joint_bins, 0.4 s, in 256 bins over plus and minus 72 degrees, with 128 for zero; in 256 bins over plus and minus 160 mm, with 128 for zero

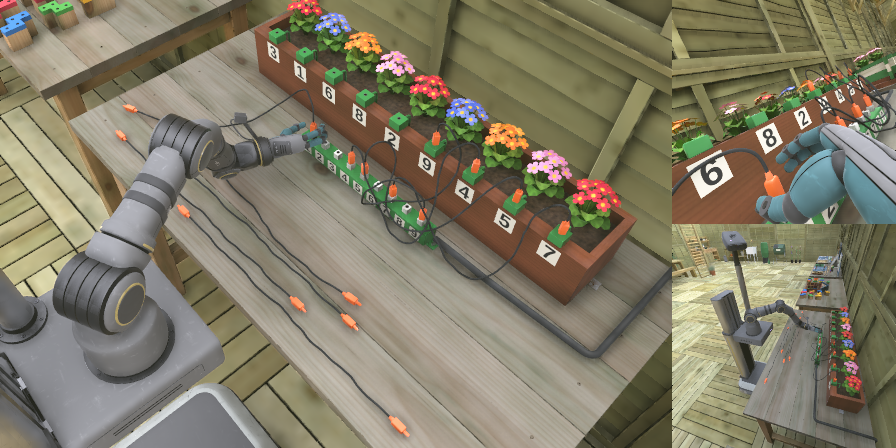R joints -25 69 13 80 50 -76 41, 639 218 78, 93 29 -22, 34 -91 22, 39, tips 13 14 104, 18 65 105, 3 65 105. Torso joints 565. Base. Camera 12 -572 1035, 40 45 -79, 75 -66 0

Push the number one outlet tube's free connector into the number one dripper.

129 123 128 137 126 127 131 123 128 128 128 128 128 128 128 128 128 128 128 128 128
